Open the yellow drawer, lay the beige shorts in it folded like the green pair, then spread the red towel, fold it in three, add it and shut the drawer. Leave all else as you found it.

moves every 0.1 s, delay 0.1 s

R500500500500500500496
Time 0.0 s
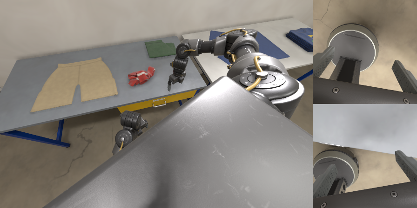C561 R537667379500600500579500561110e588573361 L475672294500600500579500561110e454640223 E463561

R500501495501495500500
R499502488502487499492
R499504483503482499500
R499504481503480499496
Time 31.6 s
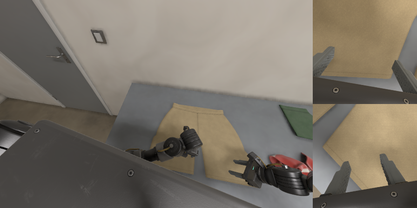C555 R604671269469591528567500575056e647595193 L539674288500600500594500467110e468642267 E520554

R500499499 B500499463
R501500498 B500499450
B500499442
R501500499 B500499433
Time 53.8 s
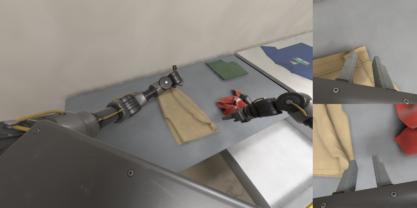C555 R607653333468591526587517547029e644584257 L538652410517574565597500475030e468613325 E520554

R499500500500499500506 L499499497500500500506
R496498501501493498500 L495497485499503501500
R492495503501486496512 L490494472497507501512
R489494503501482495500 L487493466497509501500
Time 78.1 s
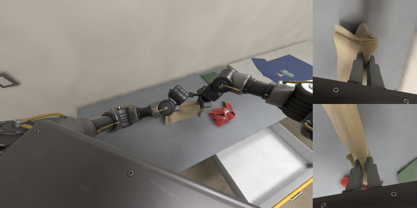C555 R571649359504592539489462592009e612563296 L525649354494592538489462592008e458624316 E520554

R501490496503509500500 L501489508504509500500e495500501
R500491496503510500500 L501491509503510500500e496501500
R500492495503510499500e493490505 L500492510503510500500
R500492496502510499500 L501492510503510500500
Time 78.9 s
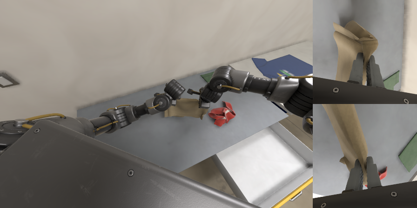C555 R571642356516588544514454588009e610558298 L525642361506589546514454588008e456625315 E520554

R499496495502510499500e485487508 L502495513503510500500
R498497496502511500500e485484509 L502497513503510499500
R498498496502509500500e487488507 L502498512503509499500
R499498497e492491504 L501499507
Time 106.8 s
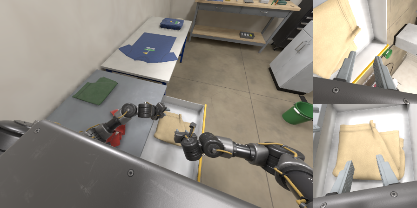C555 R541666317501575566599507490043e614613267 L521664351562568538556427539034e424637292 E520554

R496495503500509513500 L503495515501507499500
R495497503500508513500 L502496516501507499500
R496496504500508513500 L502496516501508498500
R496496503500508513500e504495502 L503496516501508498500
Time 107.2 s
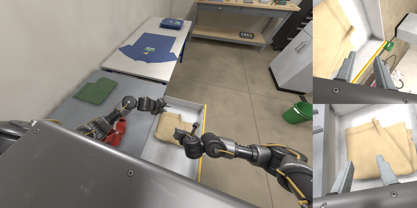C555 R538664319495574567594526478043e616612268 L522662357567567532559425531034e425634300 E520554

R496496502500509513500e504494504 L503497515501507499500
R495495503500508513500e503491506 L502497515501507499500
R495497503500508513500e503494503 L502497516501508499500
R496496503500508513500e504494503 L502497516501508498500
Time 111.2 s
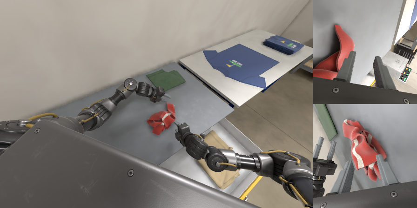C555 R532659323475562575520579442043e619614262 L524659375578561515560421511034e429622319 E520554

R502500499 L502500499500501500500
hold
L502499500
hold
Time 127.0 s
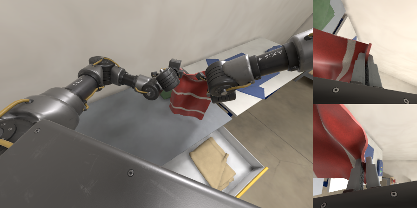C555 R577596364531538587512408536007e591519300 L530596381531537588512407535003e444578349 E520554

R500500500
hold
hold
hold
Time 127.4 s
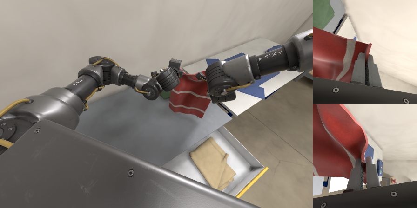C555 R577596364531538587512408536007e591519300 L530596381531537588512407535003e444578349 E520554

hold
hold
hold
hold
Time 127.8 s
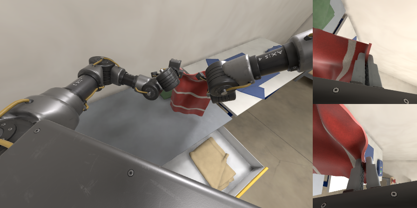C555 R577596364531538587512408536007e591519300 L530596381531537588512407535003e444578349 E520554

hold
hold
hold
hold
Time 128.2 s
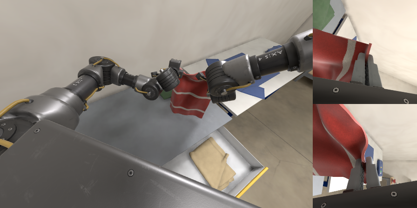C555 R577596364531538587512408536007e591519300 L530596381531537588512407535003e444578349 E520554

hold
hold
hold
hold
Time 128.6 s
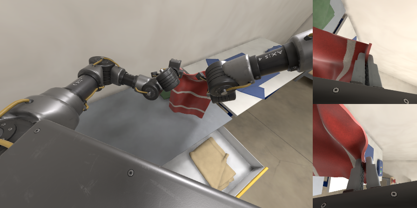C555 R577596364531538587512408536007e591519300 L530596381531537588512407535003e444578349 E520554

hold
hold
hold
hold
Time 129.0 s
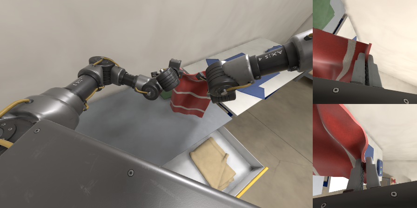C555 R577596364531538587512408536007e591519300 L530596381531537588512407535003e444578349 E520554

hold
hold
hold
B499500500
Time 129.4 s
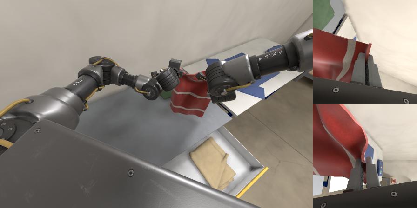C555 R577596364531538587512408536007e591519300 L530596381531537588512407535003e444578349 E520554

B491500500
L500499500 B476500500
B461500500
B453500500
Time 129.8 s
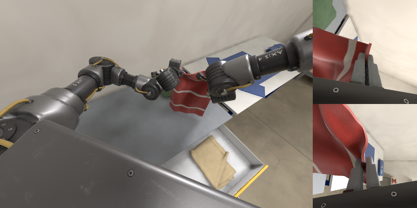C555 R577597363531539587513408537007e591519298 L530597380530538587513408536003e443578347 E520554

B452500500
B460500500
B474500500
B490500502
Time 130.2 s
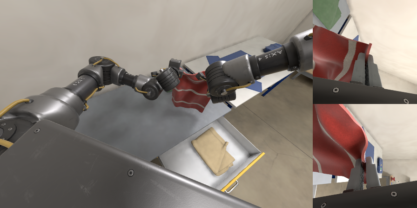C554 R577594365531537587512407535007e593519305 L530594382531536588512407534003e446578354 E520554

B499500508
B502500518
B501500529
R494494493 L494495493 B500500540
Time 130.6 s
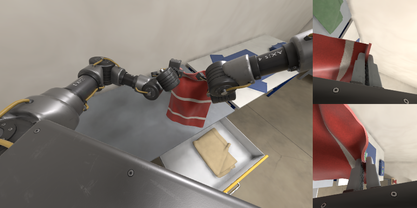C555 R577597363531539587513408537007e590519296 L530597380530538587513408536003e443578347 E520554

B499500550
R496497497 B500500558
B500500565
R502503505 L502503505 B500500570
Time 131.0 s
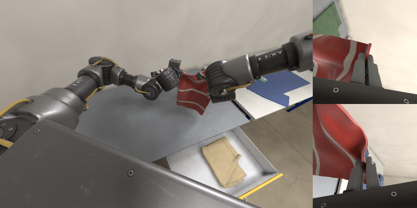C555 R577595365531538587512407536007e594519299 L530595381531537588512407535003e447578351 E520554

B500500575
L497498498 B501500578
R496497497 B500500580
B500500580
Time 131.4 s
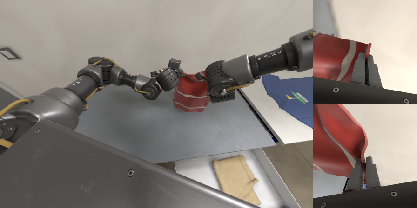C555 R577596364531538587513408536007e593519297 L529596381530537588513407535003e447578350 E520554

B500500579
B500500577
B500500570
B500500564
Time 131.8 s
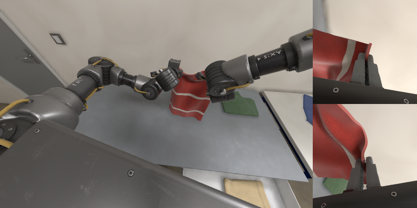C555 R577596364531538587513408536007e593519297 L529596381531537588513407535003e446578350 E520554

B500500559
R500499498 B500500550
L502500499 B500500542
R503500499 B500500531
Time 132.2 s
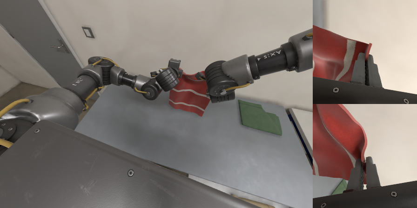C555 R577596364531538587512408536007e593519299 L530596381531537588512407535003e446578350 E520554

L503500499 B500500520
L502499499 B500500509
R502500499 L502499499
hold
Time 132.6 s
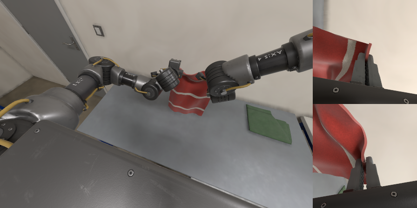C555 R577596364531538587512408536007e591519300 L530596381531537588513407535003e444578349 E520554

R501500499
L500500500
hold
hold
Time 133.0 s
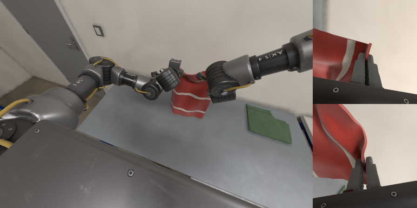C555 R577596364531538587512408536007e591519300 L530596381531537588513407535003e444578349 E520554

hold
hold
hold
hold
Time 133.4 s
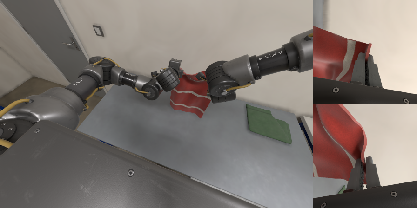C555 R577596364531538587512408536007e591519300 L530596381531537588513407535003e444578349 E520554

hold
hold
hold
hold
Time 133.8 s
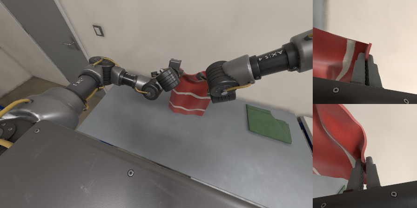C555 R577596364531538587512408536007e591519300 L530596381531537588513407535003e444578349 E520554

hold
hold
hold
hold
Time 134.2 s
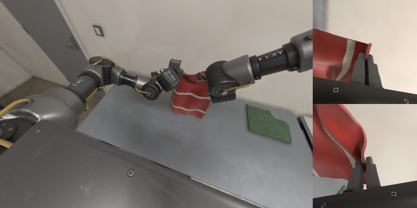C555 R577596364531538587512408536007e591519300 L530596381531537588513407535003e444578349 E520554

hold
hold
hold
hold
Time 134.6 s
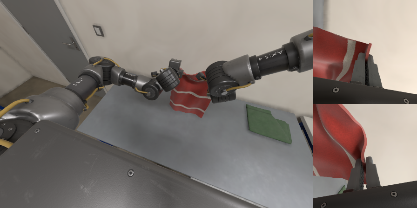C555 R577596364531538587512408536007e591519300 L530596381531537588513407535003e444578349 E520554

hold
hold
hold
hold
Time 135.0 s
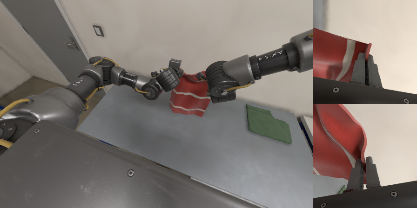C555 R577596364531538587512408536007e591519300 L530596381531537588513407535003e444578349 E520554

hold
hold
hold
hold
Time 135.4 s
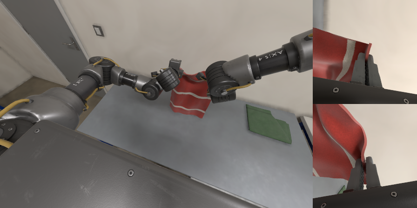C555 R577596364531538587512408536007e591519300 L530596381531537588513407535003e444578349 E520554

hold
hold
hold
hold
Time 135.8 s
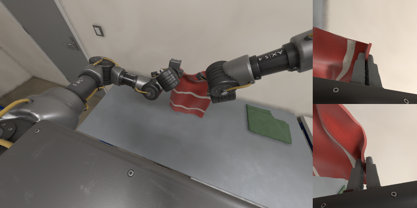C555 R577596364531538587512408536007e591519300 L530596381531537588513407535003e444578349 E520554

R503498506 L502498506
R506497512 L503497512
R508497515 L504498516499500500500
R507498514e519503494 L504497517
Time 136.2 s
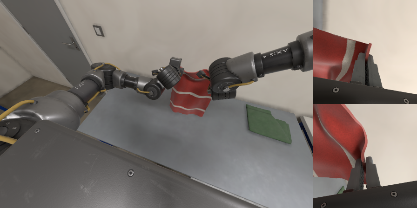C555 R579595367531538587512408536007e594519299 L531595384531538587513407536003e444583347 E520554

R507497514499500501500e523508494 L504497517
R507496514e525512494 L503496516
R507496514e523512494 L503497516500500500500
R507497514500499500500 L503497516
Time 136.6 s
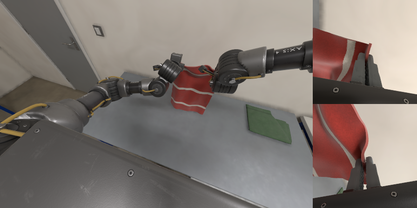C555 R582594373531539586513408537007e602522297 L532594391531539587513408536003e448598340 E520554

R507497515 L503497516
R508496515 L503496516500500500500
R507496514 L502497516
R507496514499500500500 L503497516499500500500
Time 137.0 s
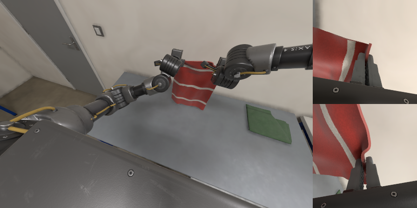C555 R585593380531539587513408537007e607524295 L534593398530539587513408537003e454607333 E520554

R507497514 L503497516
R507497514 L503498516
R507497514 L503497516
R507496514 L503497514499500500500
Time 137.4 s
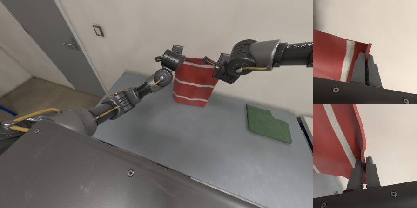C555 R588592386531540586513408538007e607524295 L535592405530540586514408538003e461611329 E520554

R504498508 L502498508
R502499502
hold
hold
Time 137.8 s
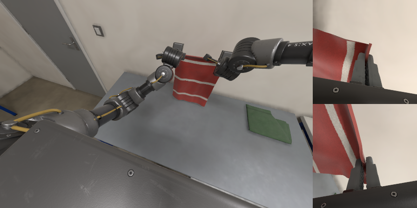C555 R589591389531540586513408538007e608524295 L536591408530541586514409539003e464611328 E520554

hold
hold
hold
hold
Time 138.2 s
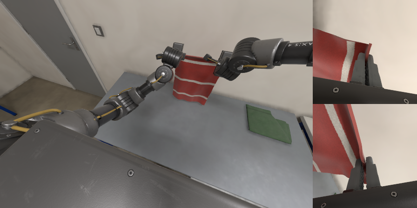C555 R589591389531540586513408538007e608524295 L536591408530541586514409538003e464611328 E520554

hold
hold
hold
hold
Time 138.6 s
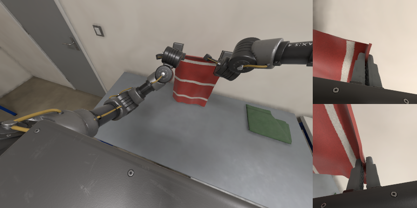C555 R589591389531540586513408538007e608524295 L536591408530541586514409538003e464611328 E520554

hold
hold
hold
hold
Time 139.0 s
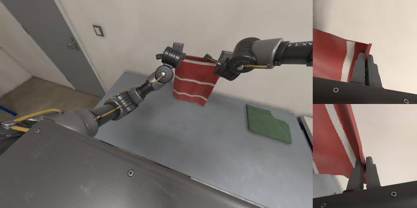C555 R589591389531540586513408538007e608524295 L536591408530541586514409538003e464611328 E520554

hold
hold
hold
hold
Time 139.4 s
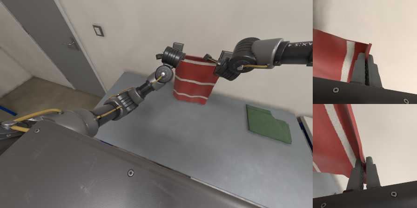C555 R589591389531540586513408538007e608524295 L536591408530541586514409538003e464611328 E520554

hold
hold
hold
hold
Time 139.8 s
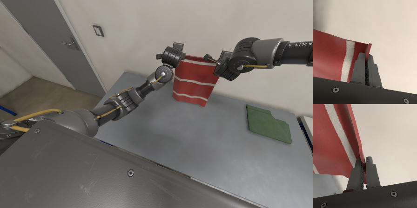C555 R589591389531540586513408538007e608524295 L536591408530541586514409538003e464611328 E520554

hold
hold
hold
hold
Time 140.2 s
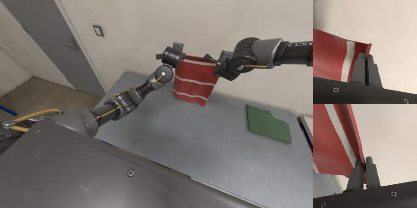C555 R589591389531540586513408538007e608524295 L536591408530541586514409538003e464611328 E520554

hold
hold
hold
hold
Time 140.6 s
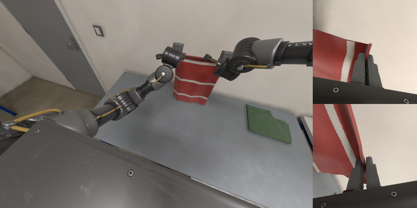C555 R589591389531540586513408538007e608524295 L536591408530541586514409538003e464611328 E520554

hold
hold
hold
hold
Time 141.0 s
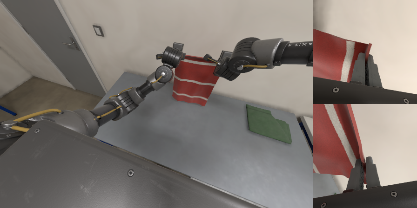C555 R589591389531540586513408538007e608524295 L536591408530541586514409538003e464611328 E520554

Re510512498
Re518522496
Re521529495
R501500500e518530496
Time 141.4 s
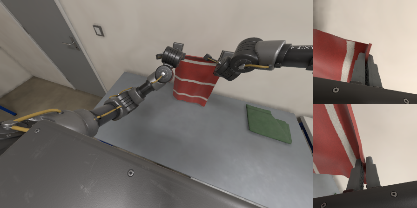C555 R589591389531540586513409538007e612529294 L536591408531541586514409538003e465611328 E520554

Re516531495 L500500500
R499500500500500500500e513530495
Re512532495
R499505497499500501500 L498505497499500500500
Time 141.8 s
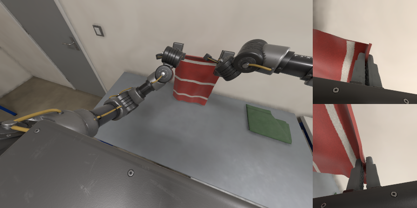C555 R589591389531541586513409539007e618541293 L535591408530541586514409538003e464611328 E520554

R498513492497500501500 L497513492497500501500
R495520487496500501500 L496520487496499501500
R493523484496500502500 L494522484495499501500
R492525481 L492526481497500501500
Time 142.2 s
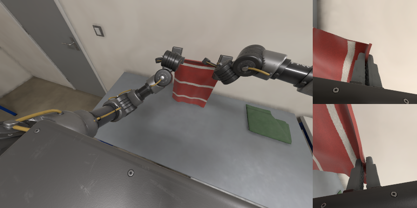C555 R588597385530545584515411543007e620549292 L534597404530545585515410542003e462613327 E520554

R492526478500500500500 L491527478
R491530473502500499500 L490529473502500500500
R489531470502500499500 L489530470502500499500e465497509
R488532468502500499500 L489532468502500499500e468489514
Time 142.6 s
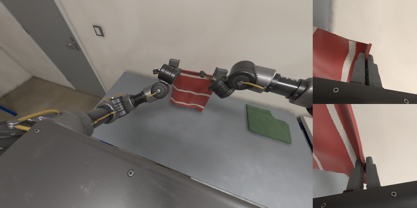C555 R584609375530545584515411542007e622557291 L531609394530544585515410542003e453616326 E520554

R487533467502500499500 L488533467502500499500e478483516
R489531470502500499500 L489531469e490482515
R491528474 L490528474e502489509
R492526475 L493526475e509522481
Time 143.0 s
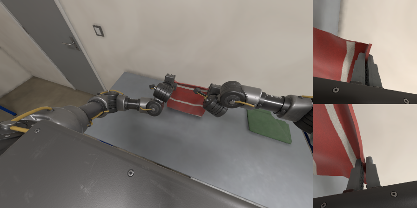C555 R580622362530542586514409540007e622569289 L526622381531542585514409539003e443611332 E520554

R492527474 L492527475e509550452
R490529472 L489529473e503554442
R489530471 L488530472e496544444
R488532470 L488532470e492538443
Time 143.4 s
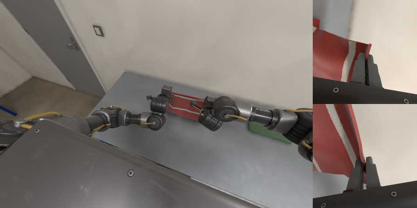C555 R576633351530542586514409540007e621581285 L522633370531543585514410540003e444625318 E520554

R488534469 L488534469e488534440
R488534469 L489533468e487529440
R489534468 L489533467e486524439
R489534467 L488534467e486519438
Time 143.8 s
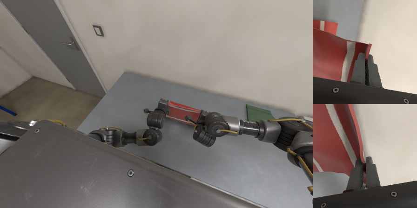C555 R571647338530542586514409540007e617591283 L518647357530543585514409540003e441639294 E520554

R488533467498500501500 L488533467499500500500e485511449
R488534466496500501500 L487534466497500501500e484506463
R487534465496500501500 L487534465496500502500e484503473
R487535464495500502500 L487536464495500502500
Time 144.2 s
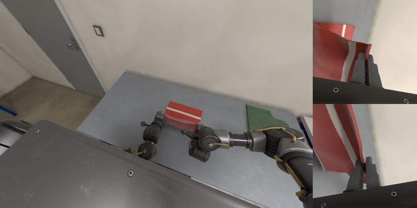C555 R567661325530545584515411543007e613601280 L513661344530545584515411542003e435644273 E520554

R487534464495500502500 L487534464495500501500
R487535463495500502500 L487534463495500502500
R487533464496500501500 L487533465495500502500
R488532466495501501500 L487532466495500502500e488498481
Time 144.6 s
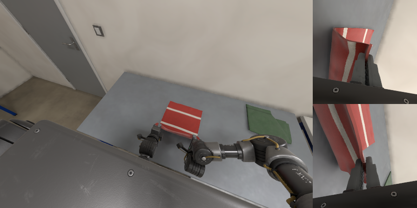C555 R561675309528551581517414548007e607611276 L508675328528551581517414548003e428645262 E520554

R489530468495500502500 L488531468495500502500e489498484
R489529471495500502500 L489529470495500502500e491498485
R490527473495500502500 L491527472494500502500e493498485
R490526473494500502500 L491525474494500502500e494498487
